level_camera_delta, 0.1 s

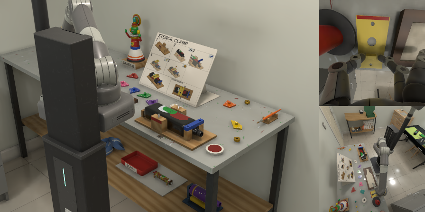R -483 924 2163, 0 100 1, 69 0 -72, 34, tips 0 -31 176, 30 125 157, 0 27 178, -30 124 157. Base. Camera 950, 0 45 89, 100 1 0

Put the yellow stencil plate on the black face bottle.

R500503499500500500493t500501500i500500500m500496500r500500500
